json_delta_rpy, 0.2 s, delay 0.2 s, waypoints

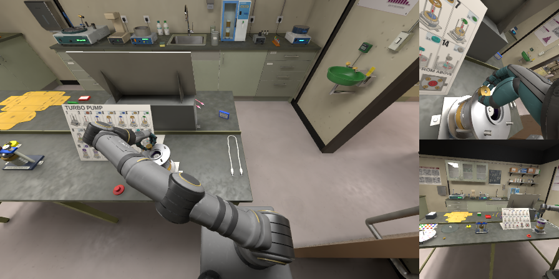R 391 428 198, 4 -2 -100, 79 -61 5, 20, tips 12 22 104, 20 54 105, 5 55 105. Base. Head 0 50. Camera 16 161 687, 64 0 -77, 0 -100 0

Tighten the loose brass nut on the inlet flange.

{"arm": {"position": {"x": -0.3, "y": -0.7, "z": -0.5}, "rotation": {"roll": -0.7, "pitch": -0.1, "yaw": -4.5}, "grip": 0.08, "thumb": {"thumb_x": 2.9, "thumb_y": 7.6, "thumb_z": -1.4}, "index": {"index_x": 0.1, "index_y": -1.7, "index_z": -0.6}, "middle": {"middle_x": 0.0, "middle_y": -1.5, "middle_z": -0.6}}, "base": {"forward": -0.1, "left": 0.1, "turn_left": 0.0}, "head": {"pan": 0.6, "tilt": 0.0}}
